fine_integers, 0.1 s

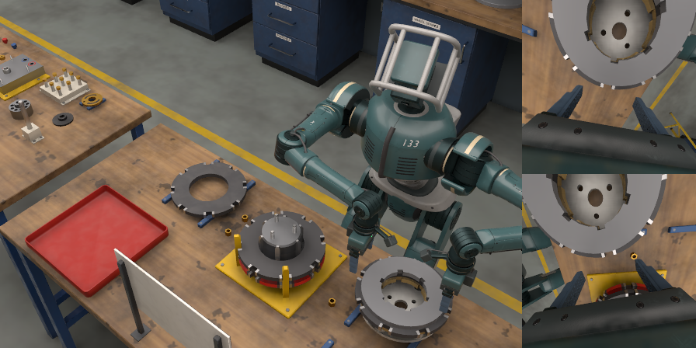R 404 101 168, 0 0 -100, 99 16 0, 90. L 359 355 166, 0 0 -100, -99 -16 0, 90. Base. Camera 1380 627 1490, -54 -50 -68, -65 76 -3
40357,10132,16836,20407,23885,-5,9046,35931,35474,16581,-23903,20357,35,9037,0,0,0

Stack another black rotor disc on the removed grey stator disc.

40979,6480,20055,20639,23683,-16,9046,36837,32276,19833,-23786,20570,78,9037,-6,-2,-1
